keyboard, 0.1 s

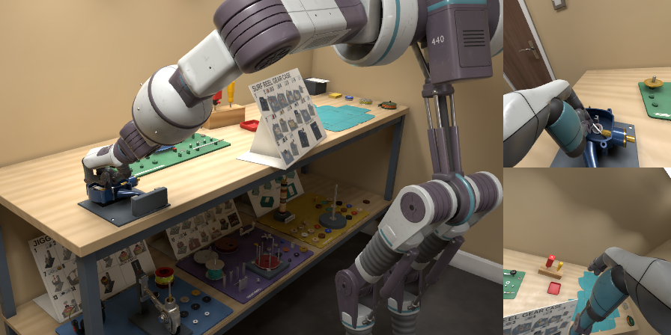R 166 17 1769, 0 100 0, -44 0 90, 119, tips 21 -14 152, 30 130 154, 6 130 155. L -373 529 1171, -8 92 39, 99 13 -10, 0, tips 30 -55 100, 26 -60 154, 8 -55 93. Base. Camera 584, 1 37 93, 100 -3 0

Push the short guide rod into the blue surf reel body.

L> a1 r1
